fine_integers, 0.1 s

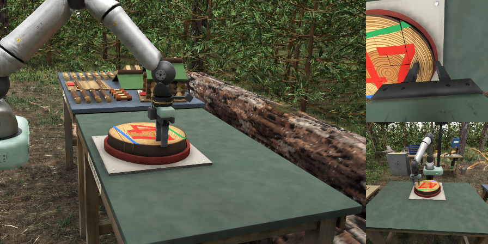R 551 -140 83, 0 1 -100, 0 -100 -1, 46. Base. Camera 170 -1289 497, 35 89 -28, 93 -36 4
55054,-14049,8311,-31330,-17,-34,4559,0,0,0

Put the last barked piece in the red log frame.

55053,-14042,8321,-31327,-13,-33,5492,-1,1,0
